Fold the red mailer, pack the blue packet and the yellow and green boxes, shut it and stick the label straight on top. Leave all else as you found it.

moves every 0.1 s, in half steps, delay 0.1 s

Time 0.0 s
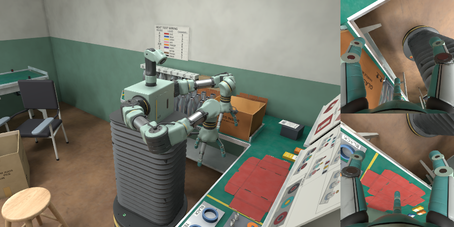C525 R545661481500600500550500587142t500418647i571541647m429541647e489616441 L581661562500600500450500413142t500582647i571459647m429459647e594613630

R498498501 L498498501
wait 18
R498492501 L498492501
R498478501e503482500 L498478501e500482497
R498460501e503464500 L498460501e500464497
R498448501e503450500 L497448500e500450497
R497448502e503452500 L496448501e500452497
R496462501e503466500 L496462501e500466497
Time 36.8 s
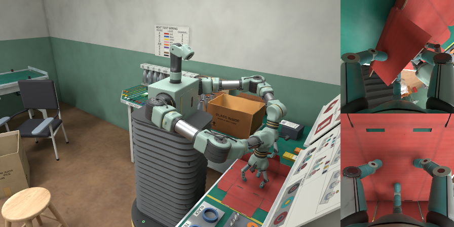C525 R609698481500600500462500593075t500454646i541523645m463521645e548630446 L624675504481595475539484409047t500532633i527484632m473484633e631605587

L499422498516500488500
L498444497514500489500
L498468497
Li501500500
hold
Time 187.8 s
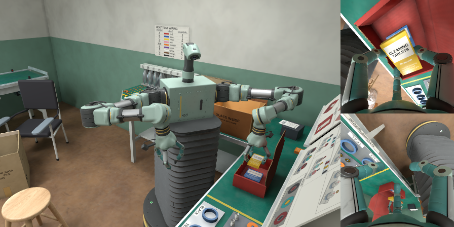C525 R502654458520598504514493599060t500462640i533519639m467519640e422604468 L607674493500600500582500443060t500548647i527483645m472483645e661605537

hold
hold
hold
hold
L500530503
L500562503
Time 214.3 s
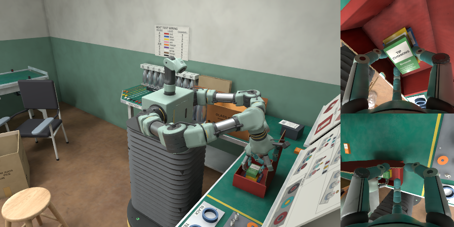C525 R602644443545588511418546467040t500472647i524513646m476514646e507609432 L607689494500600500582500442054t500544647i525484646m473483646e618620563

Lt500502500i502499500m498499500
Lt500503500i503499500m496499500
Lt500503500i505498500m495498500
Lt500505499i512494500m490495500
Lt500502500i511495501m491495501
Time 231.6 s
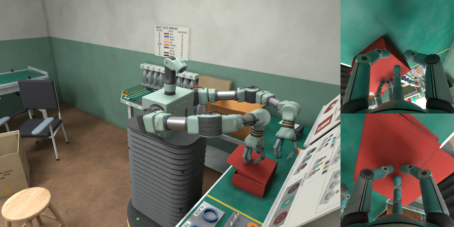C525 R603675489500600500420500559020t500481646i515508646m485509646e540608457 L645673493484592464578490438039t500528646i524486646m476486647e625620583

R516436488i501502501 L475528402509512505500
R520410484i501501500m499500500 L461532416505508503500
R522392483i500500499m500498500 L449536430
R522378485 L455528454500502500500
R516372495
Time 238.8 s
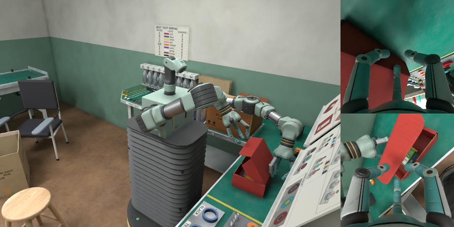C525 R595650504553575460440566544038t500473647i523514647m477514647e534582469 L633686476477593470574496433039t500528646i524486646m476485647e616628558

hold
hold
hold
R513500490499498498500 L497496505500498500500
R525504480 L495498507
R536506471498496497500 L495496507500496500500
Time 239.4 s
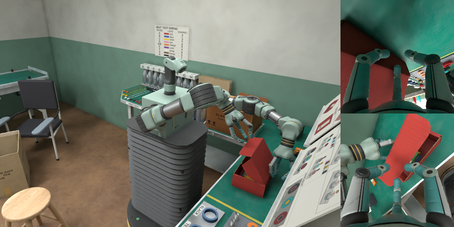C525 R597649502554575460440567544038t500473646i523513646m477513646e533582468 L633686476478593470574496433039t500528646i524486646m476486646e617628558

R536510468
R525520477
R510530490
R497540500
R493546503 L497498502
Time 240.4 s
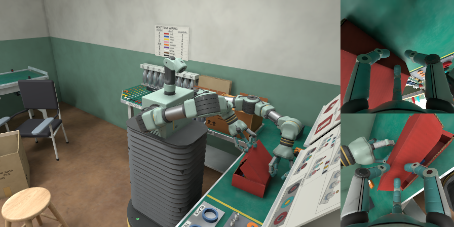C525 R602661498555573461440568542037t500473647i523513646m478513646e538591465 L633685477478593469575496434039t500528646i524487647m476486646e617627559

R488554507493500488500
R483550511496500495500t500501500
R482542512505502506500
R482536512513502520500 Li500497500
R480534511522502531500m498499502
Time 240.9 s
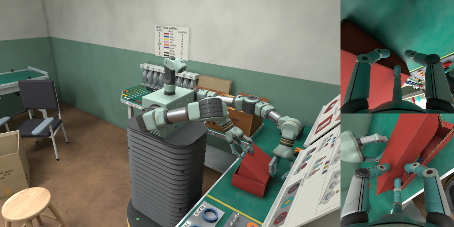C525 R600671500558571460442570541038t500473647i523514646m478514646e542596467 L633685477478593470575496434039t500528646i524487647m476486646e617627559

R482534509527500537500t500502500i500499501m497498501
R485534510528500539500
R486534508523500533500m499498499
R486534508517500522500m501499499 L496498501499500498500i501498500
R489532506510500513500t500502499i500500499m501500499
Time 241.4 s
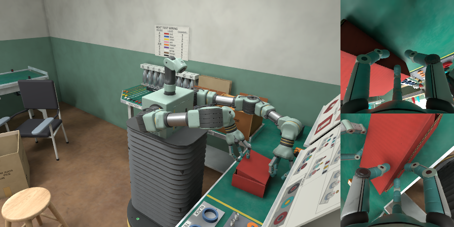C525 R596679502538588473428547551038t500473647i523513647m476513647e541604461 L633686477478593470575496434039t500528646i524485647m476486646e617627559

R494526505 L497496502
R497518502 Li500501500
R497510502t500503499
Li500502500
Rt500504499
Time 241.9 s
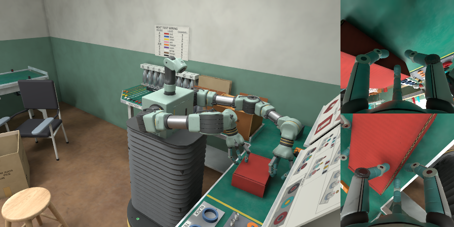C525 R595684503534591475426542552038t500472647i523513646m477513647e542607460 L633686477478593469575496434040t500528646i525485647m476486646e618627560

hold
hold
Rt500504499
hold
L497498500
Rt500504499
Rt500505499 L497498500
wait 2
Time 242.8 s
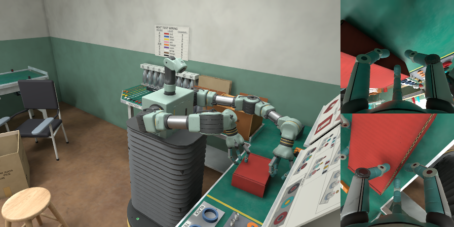C525 R595684503535591476426542552037t500474647i523513646m477513647e542607460 L633686476478593469575495434040t500528646i525486647m476486646e617627560

hold
R497494500t500503499 L498492501
R497480500e500482500 L498480501e494486489
R497462500t500502499e500464500 L498462501e494468489
R498446501t500499500e500448500 L496446501e495452491
R498444501t500497501e502448499 L494444502e495450491
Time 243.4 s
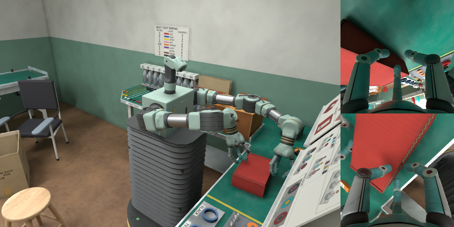C525 R595679503534591476426542552035t500477646i523513646m477513647e542603460 L633681476478593469575495434040t500528646i525486647m476486646e617623559

R498454501t500497501e502458499 L494454502e495460491
L497472502
hold
hold
hold
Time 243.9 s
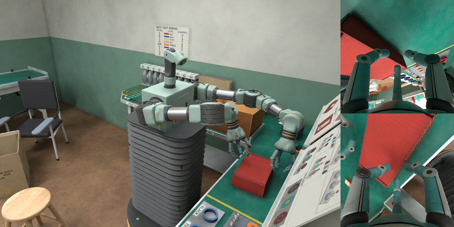C525 R595674503534591476426542552037t500474647i523513646m477513647e542597460 L633676476478593469575495434040t500528646i525486647m476486646e617618559

hold
hold
hold
R507492464527508502500t500505500i496498500m504498500 L520490538501508492500t500502500i501499500m498499500
R517488425554518503500 L543484576502514486500
R525484388575526504500t500505500m504498500 L563478608501520479500t500502500
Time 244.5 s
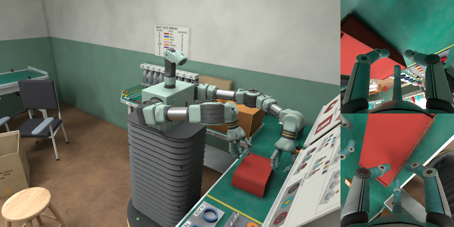C525 R596674503534591477426541553035t500475647i522513646m477513647e541597459 L633676477479593469574495433040t500528646i525486647m475486646e618617560

R528482375582530504500t500501500i499500500m502499500 L566478618501522479500
R530482371587530503500t500505498i494496498m507496497 L563480624500524477500
R530482374587530503500t500501500i498499500m502499500 L564484628501524476500
R530484374587530503500t500504498i496497498m505497498 L561486631500526474500
R528486381582530501500t500498501i502501501m498501501 L561490631500526474500
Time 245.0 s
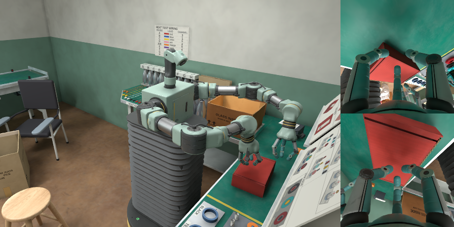C525 R601671481530593522438501579021t500482646i516509645m484509645e521615436 L647672499489595472562485423043t500530647i526485647m474485646e625612581

R519490411561522500500i501501501m499501501 L561490631501524476500
Rt500498501 L561492631501524476500
R503494482 L559492632501524476500
L559492632498524476500
R498496501 L559492632498524476500
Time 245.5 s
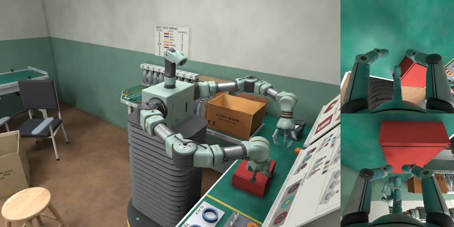C525 R605669466534579551449470581024t500480646i517510646m483510646e514626432 L660671525501596473545476414043t500530647i526485647m474485646e626610604

L558492630500524477500
L558492630501524476500
L556494632501524476500
L555494633500524477500
L553494634500526477500
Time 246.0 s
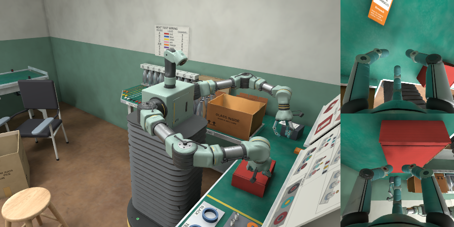C525 R606669466534579551449470581024t500480646i517510646m483510647e514626432 L672670551512595472526470408043t500530647i526485647m474485646e623611625

L553494634500526477500
L552494632500524477500
L554494631498524476500
L552494632500524474500
L549496635499524473500
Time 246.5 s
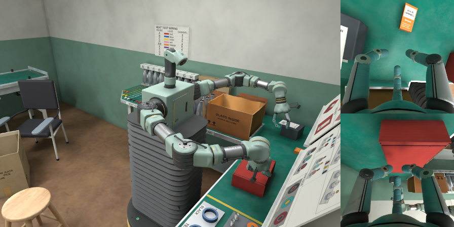C525 R606669466534579551449470581024t500480646i517510646m483510647e515626432 L683669577521592468505466406043t500530647i526485647m474485646e617614642

L545496636499526470500
L537498639499526470500
L530500640499526467500
L520502643498526466500
L512504637498524466500
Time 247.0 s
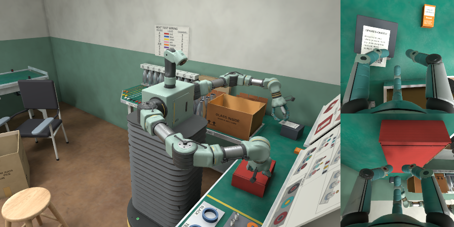C525 R606669466534579551449470581024t500480646i517510646m483510647e515626432 L693669604532587463482467407043t500530647i526485647m474485646e609618656

L506500600500518474500
L501500558500510484500
hold
hold
hold
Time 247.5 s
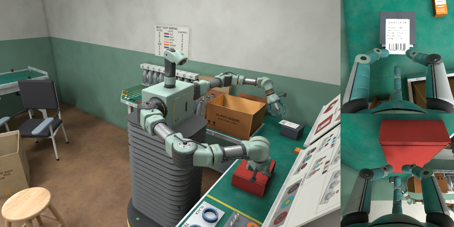C525 R606669466534579551449470581024t500480646i517510646m483510647e514626432 L695670622541581458467470411043t500530647i526485647m474485646e602621664

hold
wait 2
L498494497
L496494495
hold
hold
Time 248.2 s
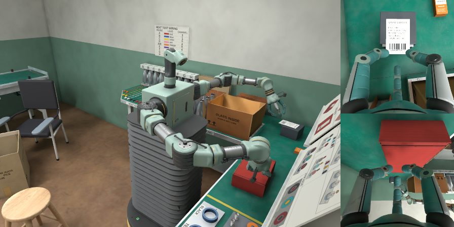C525 R606669466534579551449470581024t500480646i517510646m483510647e515626432 L695670622541581458467471410043t500530647i526485647m474485646e602621664

hold
hold
L507514489t500498500i497501499m502500500
L517534476t500493498i491505497m508504498
L525550467t500498499i497502499m502501499e536502458
Re507498502 L527552466t500493498i492505497m508505497e538502454
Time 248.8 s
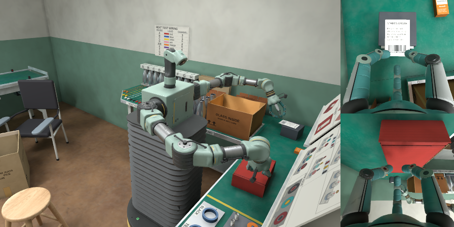C525 R606669466534579551449470581024t500480646i517510646m483510647e515626432 L696673620541581458466471411034t500526646i521488645m478487645e603622663

L520536474t500503501i504498501m497499501
L509520485i504497502m497498502
hold
Lt500501501
Li501500500
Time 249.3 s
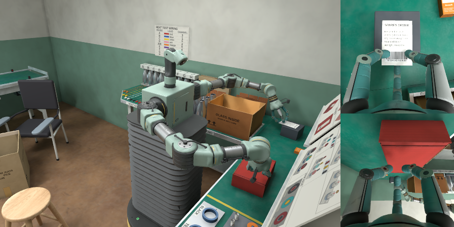C525 R606669466534579551449470581024t500480646i517510646m483510647e515626432 L700680616541581458467470410039t500528646i523486646m476486646e607622658

hold
Lt500496500i497502500m503502500
Lt500494500i496502500m504503500
Li496502500m504503500
Lt500495500i496503500m504502500
Lt500495500i496503500m505502500
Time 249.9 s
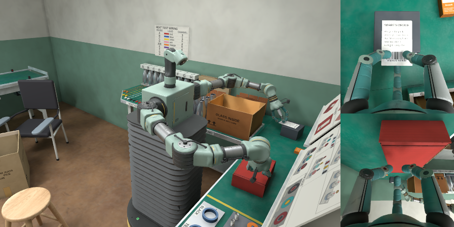C525 R606669466534579551449470581024t500480646i517510646m483510647e514626432 L700680616541581458467471410029t500522647i520488646m480489647e607622658

Lt500495500i496503500m505502500
Lt500495500i496502500m504503500
Lt500495500i496502500m504503500
Lt500495500i496502500m505503500
Lt500495500i495502500m505503500
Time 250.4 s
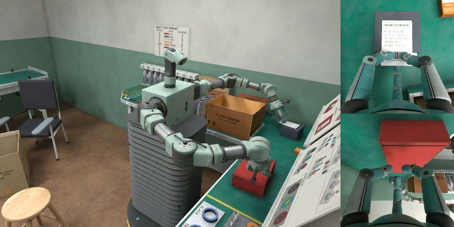C525 R606669466534579551449470581024t500480646i517510646m483510647e515626432 L700680616541581458467471410016t500514647i515492647m486492647e607622658

Lt500494500i495503500m501500500
Lt500493499i495503500m500500499
Lt500493499i498500499
Lt500496498i497501498m506504497
Lt500494496i493503496m511507495
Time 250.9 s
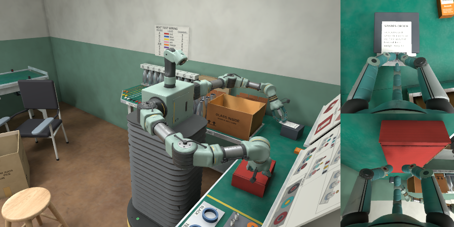C525 R606669466534579551449470581024t500480646i517510646m483510647e515626432 L700679616541581458466470411009t500509648i510494647m485491648e607622658

Lt500491494i490506494m515509492
hold
Lm514508493
hold
hold
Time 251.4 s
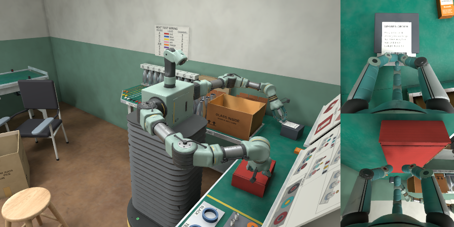C525 R606669466534579551449470581024t500480646i517510646m483510647e515626432 L700679616542580457466470411003t500508646i506497644m489493647e607622658

L497488502
L497470502
L497448502
L497430502m509506494
L494408502t500493497i494502497m507504496
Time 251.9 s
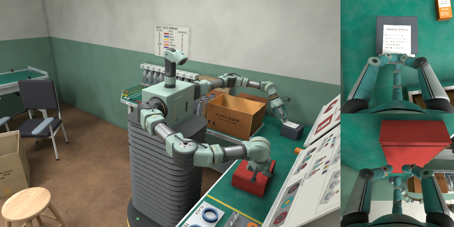C525 R606669466534579551449470581024t500480646i517510646m483510647e515626432 L700675616541581458466470411000t500507646i506497644m493495645e607621658

L495396497t500495498i496501498m504503497
L489388486
L479392471i496502498
L458416441500498500500
L437444415501496502500
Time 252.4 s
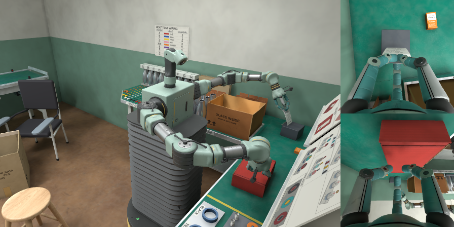C525 R606669466534579551449470581024t500480646i517510646m483510647e515626432 L698655614541581458466470411000t500507646i506497644m492495645e606617659

L422472393
L415486384501494502500
L414494379500494500500
L413498378500494500500e508490488
L411500376500494500500e517482476
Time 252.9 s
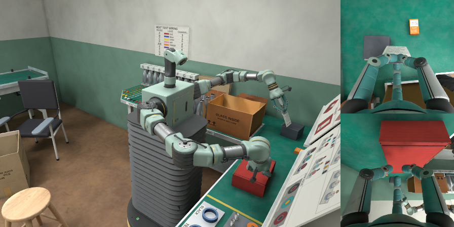C525 R606669466534579551449470581024t500480646i517510646m483510647e515626432 L683651590543581460470471409000t500507646i506497644m492495645e605615660

L410498377
L410498377500496500500
L413498378501494502500
L413500378
L413500378500494503500
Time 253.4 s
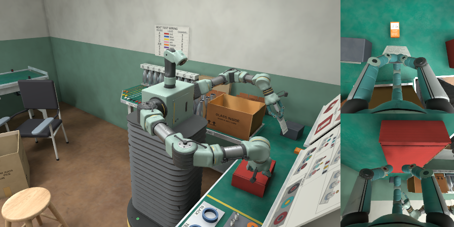C525 R606669466534579551449470581024t500480646i517510646m483510647e515626432 L668651569544582462474472408000t500507646i506497644m492495645e609612655

L413500378498494501500
L410498377498494501500e545464400
L410498377e543458387
L411498379500496500500e539458376
L413500378500494500500
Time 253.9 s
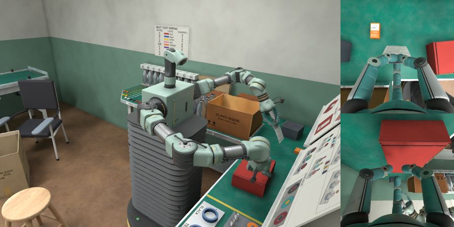C525 R606669466534579551449470581024t500480646i517510646m483510647e515626432 L651652544544582464477471407000t500507646i506497644m492495645e618606638

L413500378501494502500
L413500378501494502500
L413500378500494500500
L411500379500494500500
L411500379
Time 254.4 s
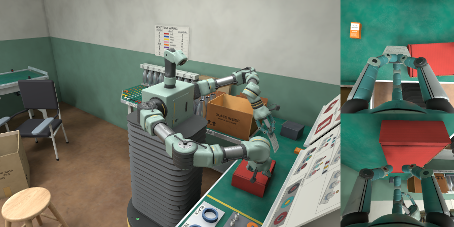C525 R606669466534579551449470581024t500480646i517510646m483510647e515626432 L633652518546582467482472406000t500507646i506497644m492495645e624598605

L413498378498494501500
L413498378
L414500379500494500500
L417500387500496500500
L437500417500496500500
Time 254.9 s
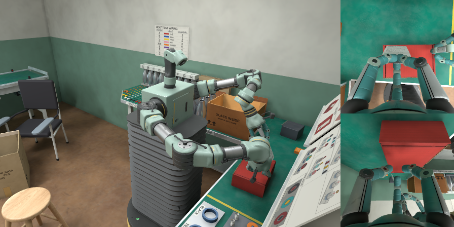C525 R606669466534579551449470581024t500480646i517510646m483510647e515626432 L618653496547583468485472405000t500507646i506497644m492495645e621595581

hold
hold
hold
hold
hold
